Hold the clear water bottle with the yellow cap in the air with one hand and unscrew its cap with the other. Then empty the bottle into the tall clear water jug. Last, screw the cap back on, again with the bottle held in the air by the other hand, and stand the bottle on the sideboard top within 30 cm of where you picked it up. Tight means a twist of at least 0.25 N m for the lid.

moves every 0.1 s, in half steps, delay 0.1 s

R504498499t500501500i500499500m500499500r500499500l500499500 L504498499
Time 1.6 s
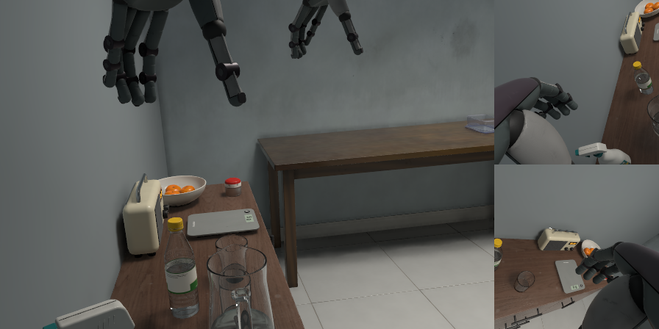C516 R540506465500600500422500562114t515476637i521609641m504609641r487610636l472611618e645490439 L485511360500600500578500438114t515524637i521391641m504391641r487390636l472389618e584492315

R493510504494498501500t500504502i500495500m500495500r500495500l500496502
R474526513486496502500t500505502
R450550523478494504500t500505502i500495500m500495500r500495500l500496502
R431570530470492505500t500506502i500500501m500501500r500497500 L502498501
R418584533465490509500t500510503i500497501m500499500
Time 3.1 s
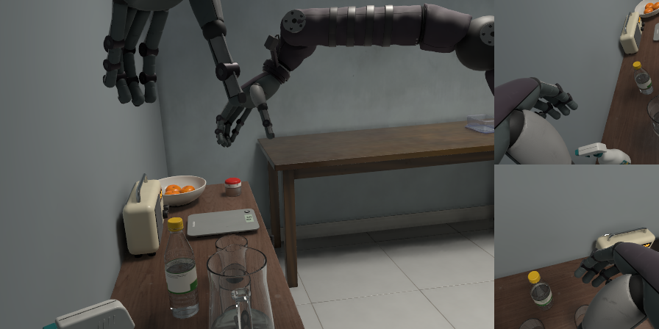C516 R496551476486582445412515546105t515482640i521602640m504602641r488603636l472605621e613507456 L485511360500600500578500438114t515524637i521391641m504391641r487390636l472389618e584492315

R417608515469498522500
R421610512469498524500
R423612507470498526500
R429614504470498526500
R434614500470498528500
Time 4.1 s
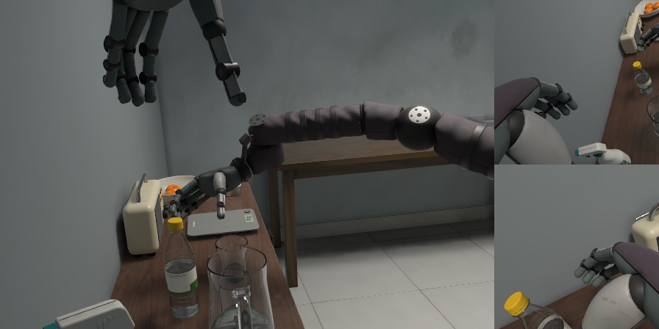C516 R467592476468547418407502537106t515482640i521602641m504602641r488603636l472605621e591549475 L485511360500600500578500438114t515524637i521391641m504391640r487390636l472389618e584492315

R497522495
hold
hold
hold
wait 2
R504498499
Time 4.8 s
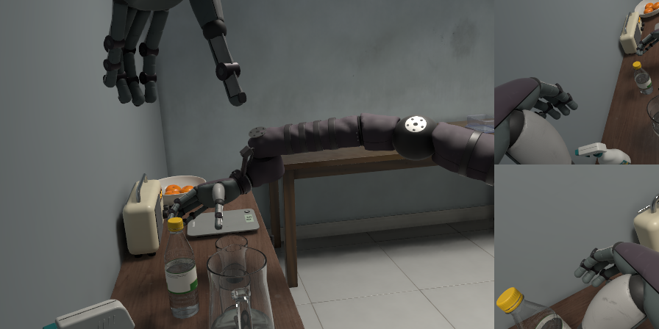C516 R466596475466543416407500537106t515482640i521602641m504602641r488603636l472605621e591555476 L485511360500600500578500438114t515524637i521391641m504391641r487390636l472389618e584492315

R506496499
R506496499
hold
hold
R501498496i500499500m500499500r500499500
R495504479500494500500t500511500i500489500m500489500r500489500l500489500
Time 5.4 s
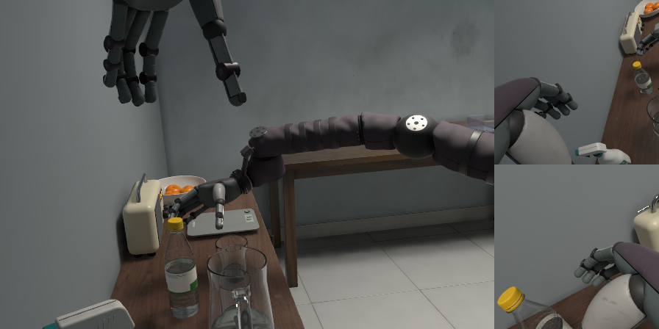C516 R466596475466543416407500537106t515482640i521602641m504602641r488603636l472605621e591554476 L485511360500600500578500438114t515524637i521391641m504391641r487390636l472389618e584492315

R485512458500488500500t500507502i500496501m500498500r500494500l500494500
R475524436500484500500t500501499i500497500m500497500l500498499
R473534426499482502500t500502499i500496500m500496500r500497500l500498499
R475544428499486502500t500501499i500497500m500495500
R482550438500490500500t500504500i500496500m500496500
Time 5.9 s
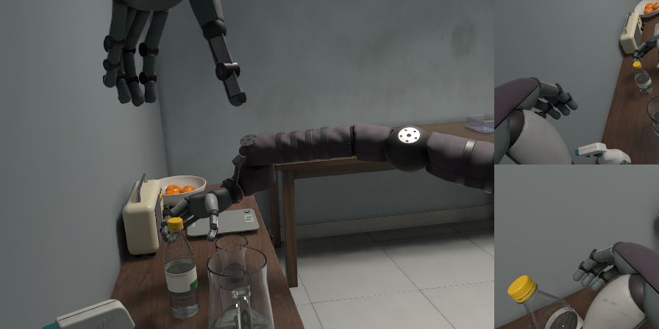C516 R462602463475542413404500528088t515490640i521593641m504593641r488593636l472595621e583562469 L485511360500600500578500438114t515524637i521391641m504391641r487390636l472389618e584492315

R488550452500496500500t500507501i500496500
R492546461t500518502i500491500m500496500
R495540472t500501500i500499500m500499500
R497530480t500495499i500503500
R499518488
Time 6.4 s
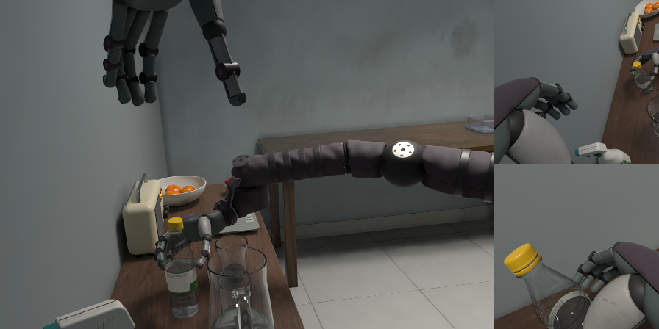C516 R460611455477542413403500526079t515496641i521589641m504591641r488593636l472595620e581567466 L485511360500600500578500438114t515524637i521391641m504391641r487390636l472389618e584492315

Rm500501500
hold
R504498499
hold
hold
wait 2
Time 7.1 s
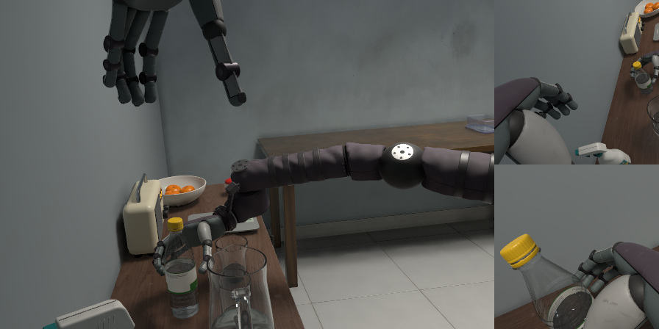C516 R459612454476542413403500526083t515493640i521591641m504591641r488593636l472595620e581567466 L485511360500600500578500438114t515524637i521391641m504391641r487390636l472389618e584492315

Rt500503500i500496500m500495500r500495500l500494500
hold
Ri500496500m500495500r500495500l500494500
Rt500503500i500495500m500495500r500495500l500494500
Rm500495500r500495500l500494500
Rt500503500i500495500m500495500r500495500l500494500
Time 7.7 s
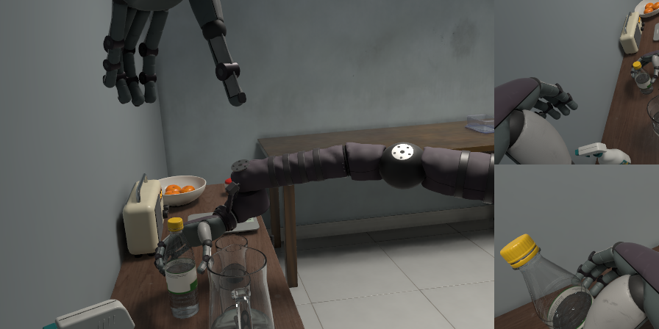C516 R460612454476542413403500526071t515497640i521584641m504583641r488584636l472585620e581567466 L485511360500600500578500438114t515524637i521391641m504391641r487390636l472389618e584492315

Rt500503500i500495500m500495500r500495500l500494500
Rt500503500i500495500m500495500r500495500l500494500
Rt500503500i500495500m500499500r500495500l500495500
Rt500504500i500494500m500501500r500495500l500495500
Rt500505500i500494500r500495500l500495500
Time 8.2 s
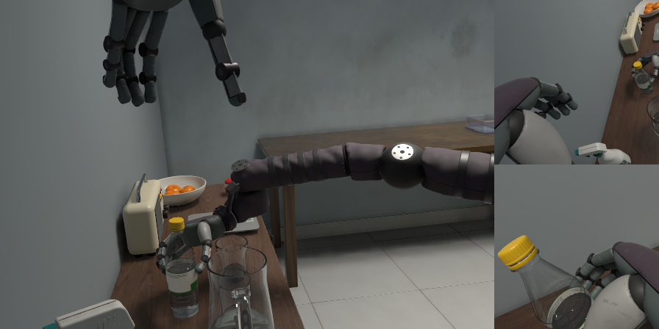C516 R459612454476542413403500526062t515502640i521578641m504579641r488577636l472577620e581567466 L485511360500600500578500438114t515524637i521391641m504391641r487390636l472389618e584492315

Rt500505500i500500499r500495500l500495500
Rt500511499i500494498m500496499r500499500l500501500
Rt500522498i499488497m500493498r500497499
Rt501531496i499482496m500491498r500495499
Ri499482496
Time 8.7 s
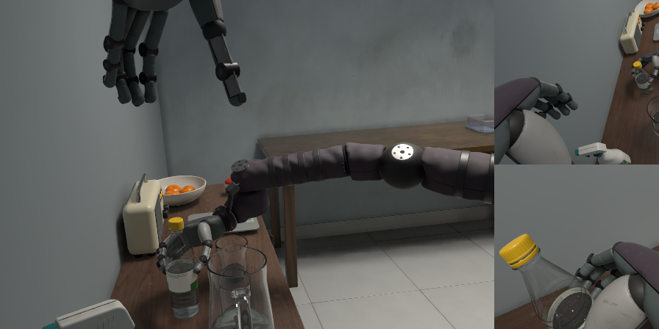C516 R460612454476542413403500526054t516507640i521576640m504577640r487575636l472575620e581567466 L485511360500600500578500438114t515524637i521391641m504391641r487390636l472389618e584492315

Rt501530495i499480496m500491499l500497500
Rr501495499
Rm500491498r501495499
Rr501495499
hold
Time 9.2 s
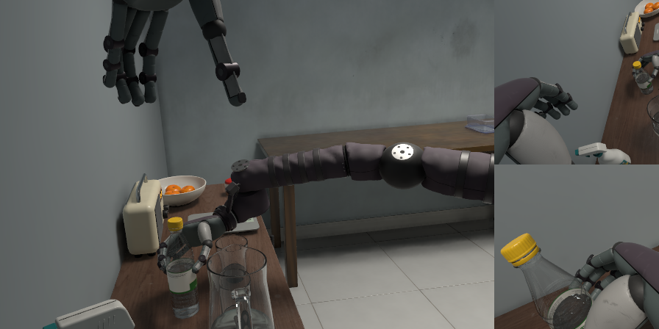C516 R460612454476542413403500526051t516509640i520574641m504575640r488573636l472572620e581567466 L485511360500600500578500438114t515524637i521391641m504391641r487390636l472389618e584492315

hold
hold
hold
hold
Rt499529495r500495499
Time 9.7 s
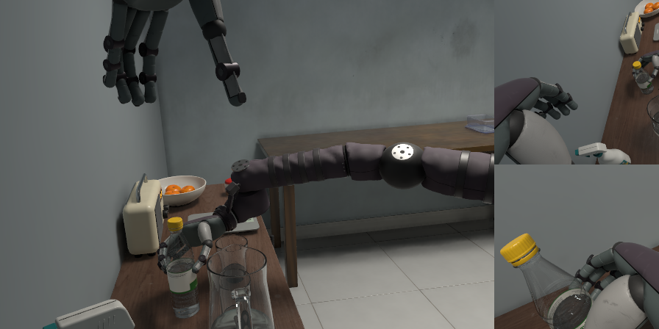C516 R460612454476542413403500526051t516509640i520574641m504575640r488573636l472572620e581567466 L485511360500600500578500438114t515524637i521391641m504391641r487390636l472389618e584492315

hold
hold
hold
Li501500500r500510501l500502501
Li502500500m501500500r501545493l499525508
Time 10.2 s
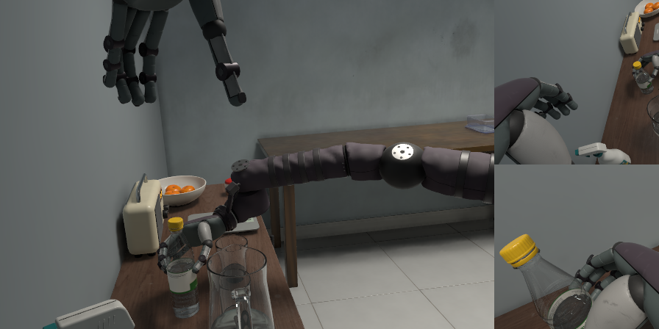C516 R460612454476542413403500526050t516509640i520574641m504575640r487573636l472572620e581567466 L485511360500600500578500438114t515524637i521391641m504391641r487390636l472389618e584492315

Li502500500m502500500r502569468l501564497
Lr503562442l505576462
Li501500500r502531445l506549438
Ll505513451
Ll502497479
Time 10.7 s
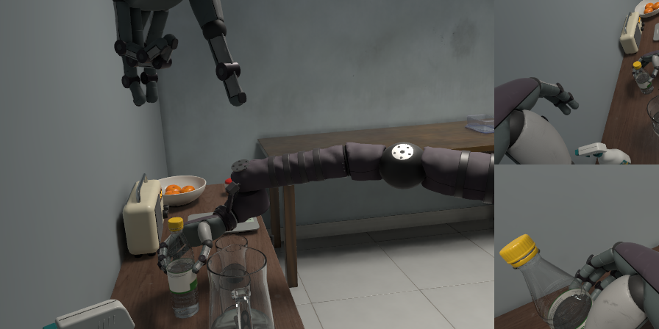C516 R460612454476542413403500526050t515509640i520574641m504575640r487573636l472572620e581567466 L485511360500600500578500438114t515525637i523391641m506391641r491468576l477471574e584492315

Lr501500496
R504484501 L506500509500504502500t500490502i500512500m500512500l500500498
R505458503 L513504526500514502500t500489502r500500499
R512424507500496502500 L520508546502524501500t500485502i500511500m500512500
R522392513502492501500 L529512565503534503500t500489501i500511500m500512500
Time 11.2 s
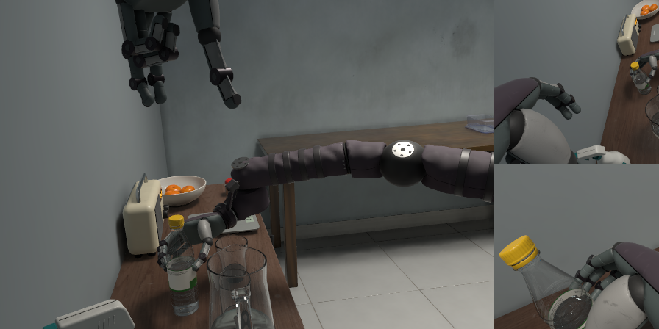C516 R460608454477542412403500526050t514509640i520573641m504575640r487573636l472572620e582564467 L486512363500600501574501433096t515514639i524403641m506403641r491468570l478469563e584492315

R538378519505486503500 L534516578505542503500i500512500m500512500
R559378522507478504500 L536518586505546505500t500498498i500511500m500512500
R581396525510470506500 L535520588505546505500t500496498i500512500m500512500
R600420528512462507500 L535520590503546505500t500491499i500512500m500512500
R613448529514456507500 L537520590503546505500t500489500i500510500m500505500
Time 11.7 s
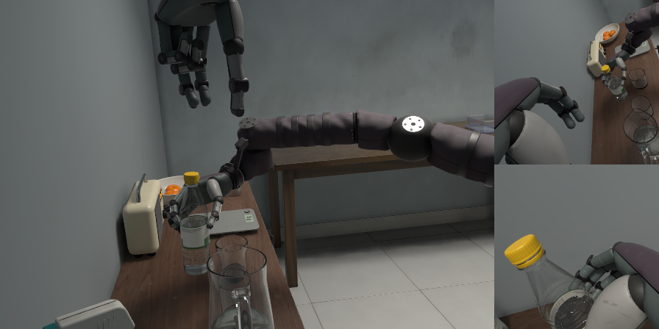C516 R472586459489547412401496510050t514509640i520573641m504575640r487573636l472572620e588552471 L492516381497600504550505414065t515502640i524422641m506422641r491468570l478469562e582492316

R621470529516454506500 L537520588503548505500t500489500m500505500
R625486528516454504500 L537522588503548505500t500490500
R627498528516456504500 L535522588503548505500t500497500i500504499m500505499r500500499
R618502526515460502500 L535522588504546507500i500501500m501501500r500499500
R605504525513464503500 L535524590504546507500t500499500r500499500
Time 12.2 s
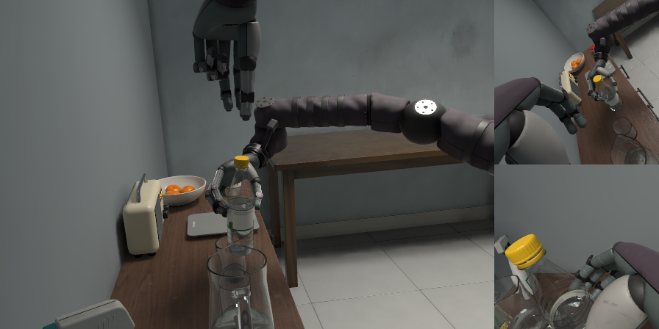C516 R498584465514557419403493479050t514509640i520573641m504575640r487573636l472572620e597545479 L499521399495600507518508402047t515491640i524429640m506429640r491468570l478469562e576492320

R588502521511470501500 L535524590504546507500t500492499i500503499m500503499r500500499l500500499
R570500517508478500500 L535526588504548507500t500497500i500499500m500499500r500501500l500499500
R551500512506486500500t502529495i500484496r501494498 L535526588502548508500m500499500l500500501
R530498505502492500500 L535526588502546508500r500500501l500500501
L535526590502546508500
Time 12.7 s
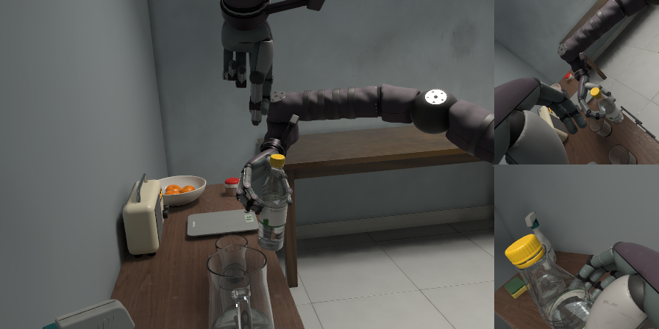C516 R512584469525561425407494464050t514509640i521573641m504575640r488573636l472572620e603542482 L506527418492599511484509402045t515488640i524428641m507428640r491468570l478468563e569492328

R506498499500498500500 L533528591502546508500
L533530591502546510500
L533532589501546510500
L533534591501546510500
R502496500 L533538591501546510500
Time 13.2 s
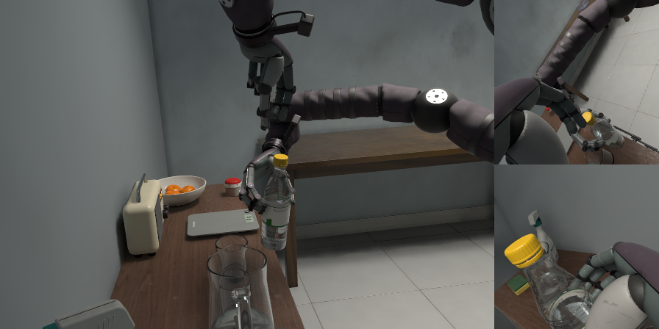C516 R513584469526561425407494464050t515509640i521573641m504575640r488573636l472572620e603542482 L512533437490599514452507413045t515488640i524428641m507428640r491468570l478468563e561494341

L531542591501546510500
L531544589501544510500
L525546582501540510500
Rt503529495 L521548573500534508500
L515548560501528506500
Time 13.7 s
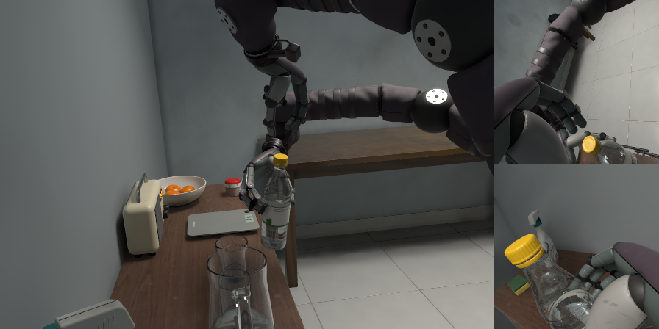C516 R513584469526561425407494464050t515509640i521573641m504575640r488573636l472572620e603542482 L517542456488598517427503431045t515488640i524428641m507428640r491468570l478468563e553499356

L509544543501518504500
L504534526501510504500
L503520512
L503508503
hold
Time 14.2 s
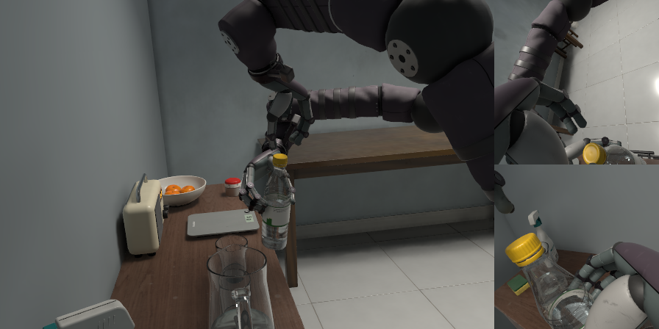C516 R513584469526561425407494464050t516509640i521573641m504575640r488572636l472572620e603542482 L518549462487597518422501438045t515488640i524428641m507428640r491468570l478468563e551501361

hold
hold
hold
hold
R501498496 L503496497
hold
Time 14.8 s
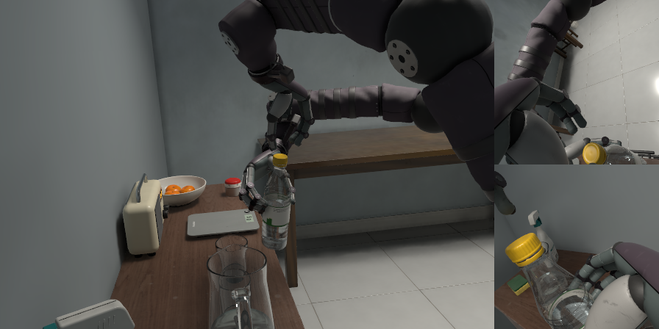C516 R513584469526561425407494464050t516509640i521573641m504575640r488572636l472572620e603542482 L518549462487597518422501438045t515488640i524428641m507428640r491468570l478468563e550501361

hold
hold
R502496500 L501498498
hold
Rt500529494m501493498r500495499 L500500498500500498500
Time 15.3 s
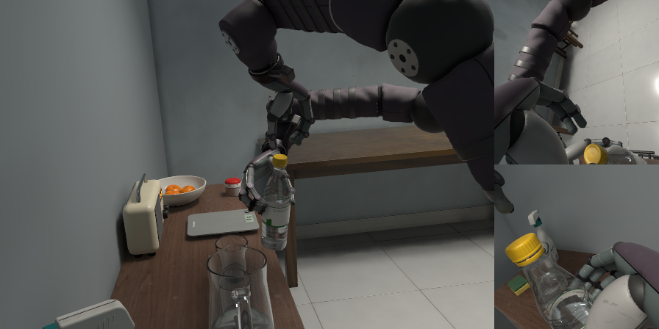C516 R512585469526561425407494464050t516509640i521573641m504575640r488572636l472572620e603542482 L518549462487597518422501438045t515488640i524428641m507428640r491468570l478468563e551501361

L493514506495500495500
L487528516492500492500
L486538518490500494500
L487538516493500496500
L494532508
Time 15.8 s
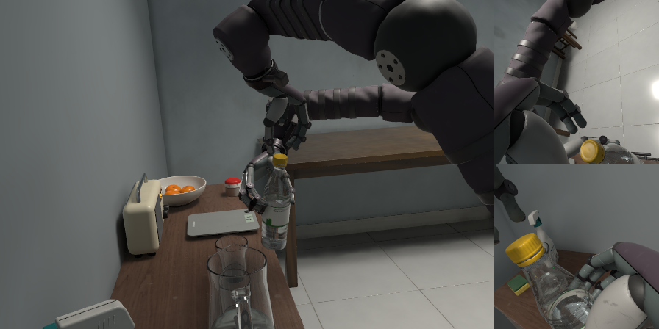C516 R512584469526561425407494464050t515509640i521573641m504575640r487573636l472572620e603542482 L516553464490598515422502438045t515488640i524428641m507428640r491468570l478468563e548504366

L499524502
L500516500
hold
hold
hold
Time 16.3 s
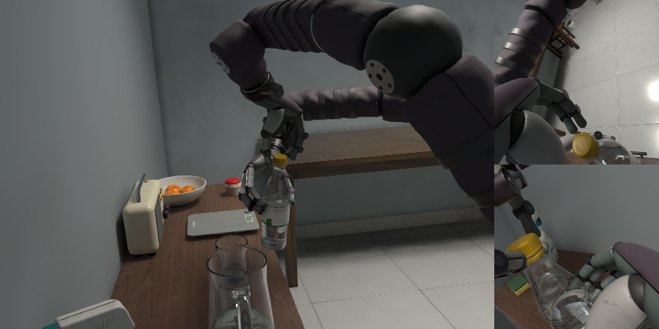C516 R512584469526561425407494464050t515509640i521573641m504575640r487573636l472572620e603542482 L515558465491599513422501438045t515488640i524428641m507428640r491468570l478468563e547505368

hold
L503498503498500500500t500495500i500505500m500505500
L503498505
L503498505499500502500t500495500i500505500m500505500
L502498501499500502500t500496500i500505500m500505500
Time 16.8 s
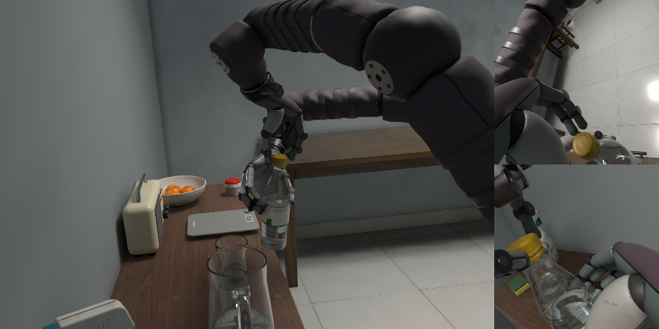C516 R512584469526561425407494464050t515509640i521573641m504575640r487573636l472572620e603542482 L515558466491599512422501438037t515484640i524432641m507432640r491468570l478468563e547506369

Lt500496500i500505500m500505500
Lt500496500i500505500m500505500
Lt500495500i500505500m500505500
Lt500500499i500501500m500505501
Lm500505500
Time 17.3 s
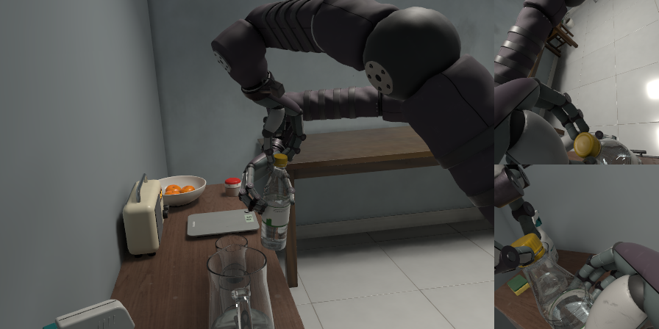C516 R512584469526561425407494464050t515509640i521573641m504575640r487573636l472572620e603542482 L515558466490599512422500438027t515480640i524438641m507439640r491468570l478468563e547506369

Lt501488498i499506498m500504498r500500498l500500499
Lt502476494i498511496m499507495r500500496l500500497
Lt501478495i499509497m499506496
Rt502528495r501494498 Lt501479495i498510496m499507496r500500496l500500497
Lt502479495i498512496m500508497r500499496l500499497
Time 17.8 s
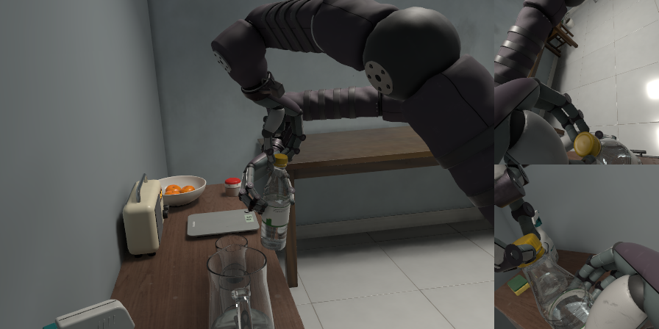C516 R512584469526561425407494464050t515509640i521573641m504575640r487573636l472572620e603542482 L515558466490599512422500438023t515478639i524439641m506441640r491468567l478468560e547506369

Ll500499497
Lr500499497l500499497
Lr500499497l500499497
hold
Lr500499497l500499497
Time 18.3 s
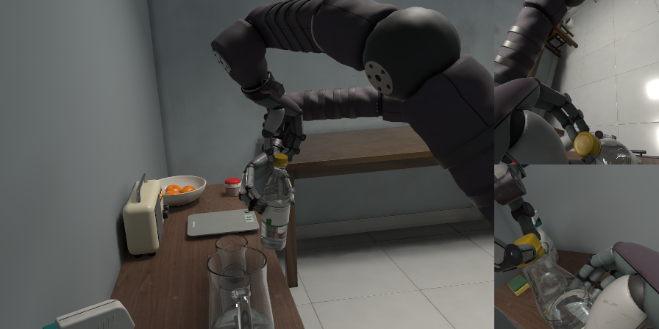C516 R512584469525561425407494464050t515509640i521573641m504575640r488573636l472572620e603542482 L515558466490599512422500438023t515478639i524439641m506441640r491466561l478467555e547506369

hold
hold
Lr500498499l499499499
R501498498500504500500 L501498498500492498500
R504498499500508500500 L501498498501484498500
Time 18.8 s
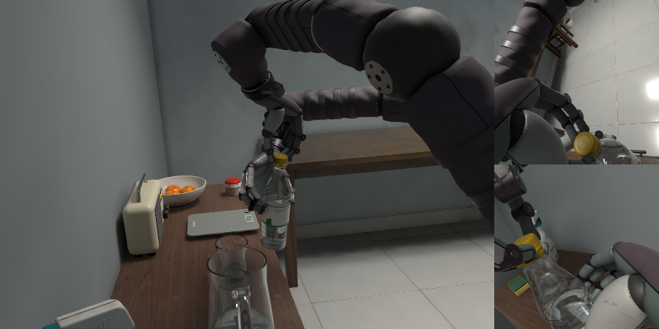C516 R512584469525561425407494464050t515509640i521573641m504575640r488573636l472572620e603542482 L515558466490599512422500437023t515478639i524439641m506441640r491464558l477465552e547506369

R506496499500510500500 L503498497503480497500
R506496500500512502500 L503496497503478497500
R504496499500512502500 L501496498503476497500t504478495i498512496m500509496l500499500
R504498501499514502500 L502498500501476498500t506475493i498513495m500511495
R504498501498514500500 L502498500502476500500t508472492i497514494m499513494
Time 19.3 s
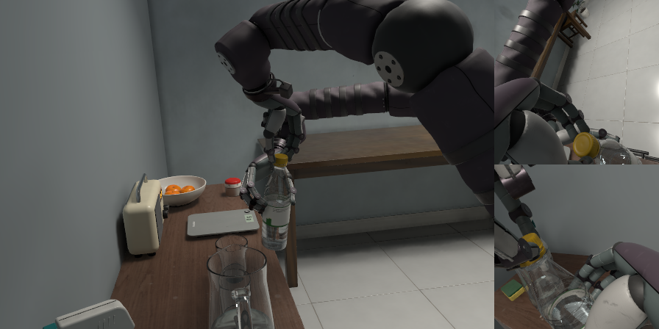C516 R513584469519561423404493471050t515509640i521573641m504575640r488573636l472572620e608538484 L515558466491599512433503426022t510478639i524440640m507440640r491464558l477464552e549503365

R506498500500514500500 L501498498502476500500t509471491i497515494
R504496499500514502500 L501496498504476499500t511471491m499514493
R504498499500514502500 L501496498503474497500
R504498499499514502500 L501498498503474497500
R504498499499514502500 L501496498503474497500t515471491
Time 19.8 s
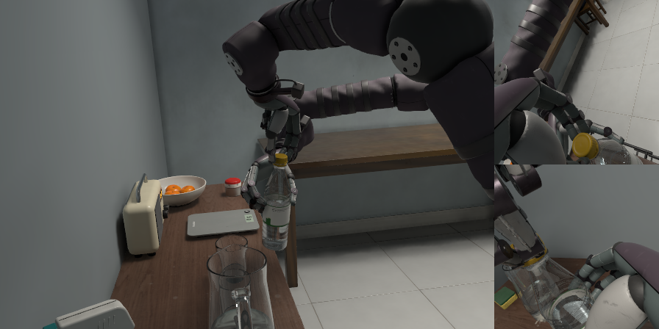C516 R513584469512560421402493480050t515509640i521573641m504575640r488573636l472572620e613534485 L515558466490599512446505416022t508477639i525441640m506439640r491464558l477464552e552500362

R506498499499514502500t503528495 L501496498503474497500
R506498500500514502500 L500496498503474497500t517471491
R504498501499516502500 L500496498503472497500
R504498499499518504500 L500496498503468497500t519471491m499516492
R506498499499524504500 L501496498503458497500
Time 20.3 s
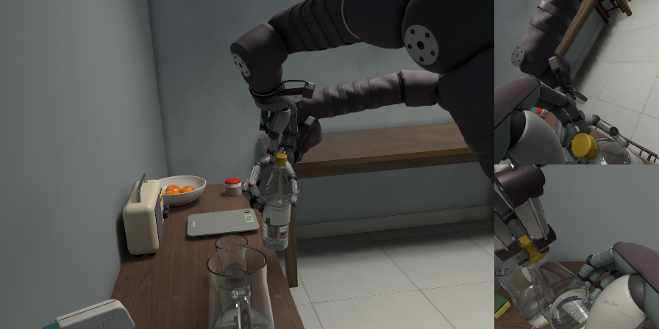C516 R513584469505559420401492488050t515510640i521574641m505575641r488573636l472572620e616532485 L515558466491599512460507409021t507477639i525442640m507439640r491464558l477464552e554499359

R508498500499530504500 L501496498505446495500t520470490
R510496499497538505500 L503496497507430494500
R510496499495542505500 L506496499508420492500t504470491i496518493m499510495
R510498499495546505500 L506496499508414492500t498471491
R510498499497546505500t504529495 L506498499508414492500
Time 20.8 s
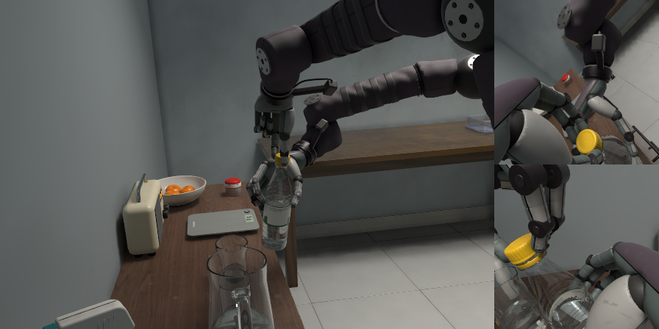C516 R513584469481557420402487514050t515509640i521573641m505575640r488573636l472572620e629524486 L515558466491599511510512401021t524477639i523438641m506444639r491464558l477464552e564493354

R510498499497544503500 L504498499508416492500t497472492
R510498498497544503500 L504498499510416491500
R508498498495544503500 L504498499510414491500e584486538
R507498496495546505500 L504498499509410494500t499471491
R509498496495546505500 L504496499509408494500
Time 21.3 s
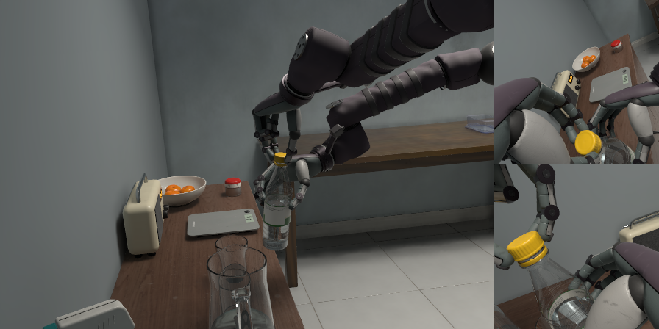C516 R513584470457554428410486542050t516509640i521573641m504575640r488573636l472572620e638519485 L515558466492599512560514422022t520477640i523438641m505443639r491464558l477464552e576490356

R509500494495546505500 L502494500509406494500
R508504490495546503500 L501494498509408494500
R508504490496544501500e567642592 L501496498509410494500t500472491
R511500495497544503500e556664589 L501494498506412492500
R510494498497546505500e530656569 L502492500508410492500
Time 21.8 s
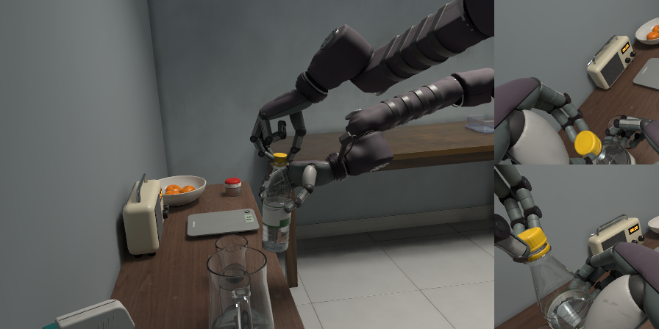C516 R513585469433550445431486571050t519509640i521573641m505575640r488571635l472572620e653537499 L515558466491599512598511481022t516477639i523438641m505442640r491464558l477464552e595493374

R506492499498548507500 L501490498508408492500
R503494495496550507500t498529495 L501492498508408492500
R500496494496550507500e459572517 L501494496508406490500
R499498490496550507500 L503496495508408490500
R499498490496548507500 L503496495508408490500
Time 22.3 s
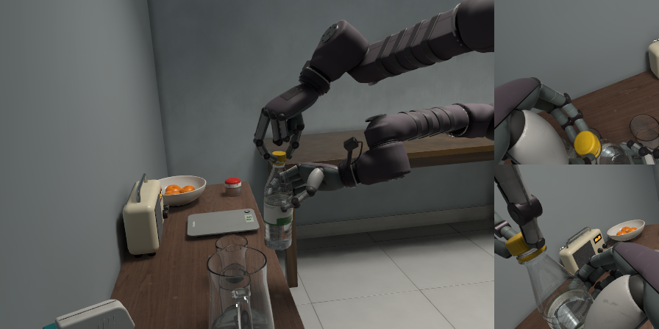C516 R514585470416546470460486591050t518509640i521573641m505574640r488571635l472572620e650557505 L515557466490599512589503546022t516477639i523438641m505442640r491464558l477464552e598502392

R499498488496548507500t498529495 L503494495508408490500
R499498488496546507500e417518492 L501494496508412490500
R499496488498542507500 L501498498506422490500
R501496489497534505500 L501498498504436491500
R501496489499526504500 L503496495504452493500t501472492
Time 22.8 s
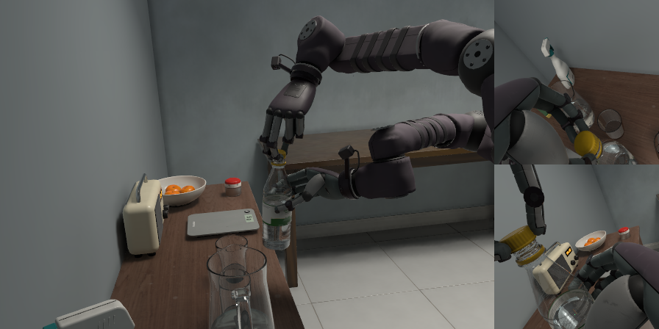C516 R513585470409542497491487599050t516509640i521573641m504575640r488572635l472572620e635560504 L515556466489599511548495588022t516477639i523438641m505442639r491464558l477464552e588515407

R500496492499518502500 L503494495502466493500
L503494495
Lt500478494i498515494m501508496r500500499l500500499
Lt501481495i498514495m501506497
hold
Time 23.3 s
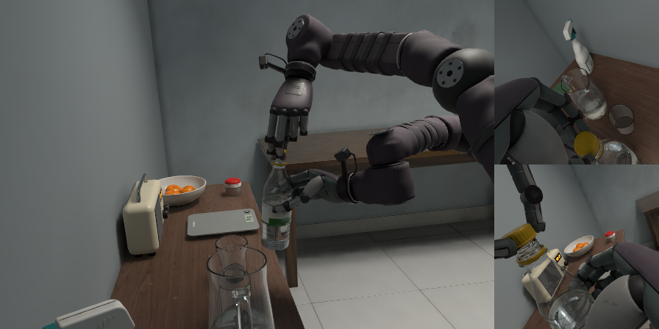C516 R513584470409541504499488599050t516509640i521573641m504575640r488572635l472572620e630560502 L516555466490599511534493594022t514478640i524439640m506441640r491464557l477464551e584519411

hold
hold
hold
R500496498 L499498496
hold
